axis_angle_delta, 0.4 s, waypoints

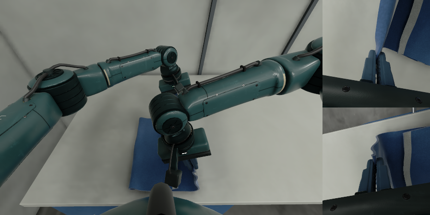R 297 -86 959, 0 -36 -93, -1 93 -36, 4. L 557 -83 959, 1 -34 -94, 1 94 -34, 4. Base. Head 0 42. Camera 114 0 1333, 74 0 -67, 0 -100 0

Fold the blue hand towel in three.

right position: 0.0 -2.5 0.0; rotation: -0.98 -0.22 -0.02 0.3; gripper: 0.0
left position: 0.0 -2.6 0.1; rotation: -0.76 -0.65 0.08 0.3; gripper: 0.0
base: -0.1 2.5 0.0
head: 0.0 -0.1
